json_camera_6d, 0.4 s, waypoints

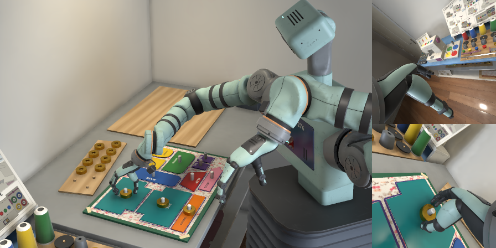R -199 220 1480, 0 90 44, -100 -2 3, 48, tips 12 9 104, 20 70 105, 6 69 105. L 107 124 859, 1 90 44, 87 -22 43, 81, tips 13 10 103, 18 -89 104, 3 -90 105. Base. Camera 885, 0 -90 -44
{"right": {"position": [-0.199, 0.220, 1.480], "rotation": [-0.032, 0.443, -0.896, -0.999, -0.015, 0.028], "gripper": 0.048, "thumb": [0.012, 0.009, 0.104], "index": [0.020, 0.070, 0.105], "middle": [0.006, 0.069, 0.105]}, "left": {"position": [0.107, 0.124, 0.859], "rotation": [-0.487, -0.384, 0.785, 0.874, -0.219, 0.435], "gripper": 0.081, "thumb": [0.013, 0.010, 0.103], "index": [0.018, -0.089, 0.104], "middle": [0.003, -0.090, 0.105]}, "base": [0.000, 0.000, 0.000]}

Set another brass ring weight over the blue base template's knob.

{"right": {"position": [-0.224, 0.179, 1.484], "rotation": [-0.054, 0.443, -0.895, -0.999, -0.025, 0.047], "gripper": 0.053, "thumb": [0.012, 0.007, 0.104], "index": [0.020, 0.072, 0.105], "middle": [0.006, 0.072, 0.105]}, "left": {"position": [0.108, 0.124, 0.859], "rotation": [-0.487, -0.385, 0.784, 0.874, -0.219, 0.434], "gripper": 0.081, "thumb": [0.013, 0.010, 0.103], "index": [0.018, -0.089, 0.104], "middle": [0.003, -0.090, 0.105]}, "base": [0.000, 0.000, 0.000]}
